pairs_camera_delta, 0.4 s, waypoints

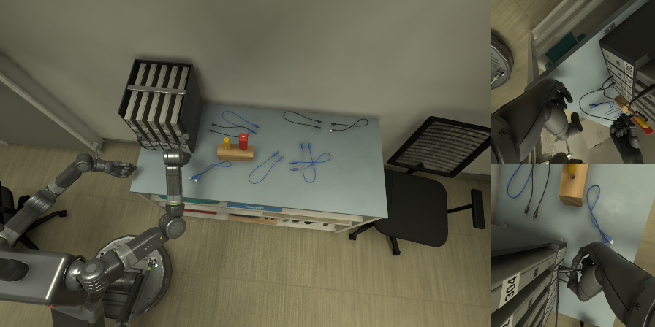R -342 -64 1324, -57 -32 75, 65 38 66, 0, tips 17 40 105, 20 55 108, 7 45 63, -10 43 56, -22 42 51. L -556 16 1328, 100 3 -1, -1 -28 -96, 12, tips 17 -28 106, 18 -66 107, 6 -43 74, -10 -40 66, -21 -39 59. Base. Camera 1354, 1 -36 -93

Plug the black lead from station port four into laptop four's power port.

R: position x=+1 y=-4 z=-2 rotation rx=+1.4 ry=-0.1 rz=+10.7 thumb thumb_x=+2 thumb_y=+10 thumb_z=-6 index index_x=+1 index_y=-10 index_z=-6 middle middle_x=+0 middle_y=+0 middle_z=+0 ring ring_x=+0 ring_y=+0 ring_z=+0 little little_x=+0 little_y=+0 little_z=+0 | L: position x=+0 y=+0 z=+0 grip=-1 thumb thumb_x=+0 thumb_y=+0 thumb_z=+0 index index_x=+0 index_y=+0 index_z=+0 middle middle_x=+0 middle_y=+0 middle_z=+0 ring ring_x=+0 ring_y=+0 ring_z=+0 little little_x=+0 little_y=+0 little_z=+0 | base forward=+0 left=+0 turn_left=+0.0
